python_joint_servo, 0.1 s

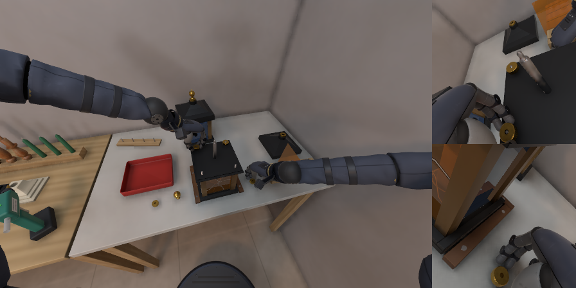R joints 90 53 -124 118 32 -37 72, 479 -164 15, 0 4 -100, 89 45 1, 34, tips 16 23 124, 24 71 125, 7 72 125, -10 40 66, -21 39 59. L joints 127 29 -140 108 106 -19 16, 532 79 180, 0 -1 -100, -65 76 -1, 18, tips 14 -30 124, 24 -62 125, 6 -62 124, -11 -43 57, -22 -42 52. Torso joints 697. Base. Head 0 45. Camera 132 1 591, 71 0 -70, 0 -100 0
right.servo_j([1.570, 0.916, -2.161, 2.057, 0.552, -0.652, 1.253])
right.gripper.move(0.034)
right.move_thumb(0.016, 0.023, 0.124)
right.move_index(0.024, 0.071, 0.125)
right.move_middle(0.007, 0.072, 0.125)
right.move_ring(-0.010, 0.040, 0.066)
right.move_little(-0.021, 0.039, 0.059)
left.servo_j([2.221, 0.504, -2.448, 1.883, 1.844, -0.325, 0.274])
left.gripper.move(0.018)
left.move_thumb(0.014, -0.030, 0.124)
left.move_index(0.024, -0.062, 0.125)
left.move_middle(0.006, -0.062, 0.124)
left.move_ring(-0.011, -0.043, 0.057)
left.move_little(-0.022, -0.042, 0.052)
torso.move(0.697)
base.move(0.000, 0.000, 0.000)
head.move(0.001, 0.782)

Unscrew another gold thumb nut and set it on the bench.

right.servo_j([1.576, 0.917, -2.161, 2.060, 0.558, -0.653, 1.250])
right.move_thumb(0.015, 0.023, 0.124)
left.servo_j([2.314, 0.394, -2.558, 1.930, 1.554, -0.271, 0.802])
left.gripper.move(0.003)
left.move_thumb(0.018, -0.045, 0.120)
left.move_index(0.023, -0.054, 0.123)
left.move_middle(0.006, -0.057, 0.122)
left.move_ring(-0.011, -0.043, 0.056)
left.move_little(-0.022, -0.042, 0.051)
torso.move(0.695)
head.move(0.002, 0.783)
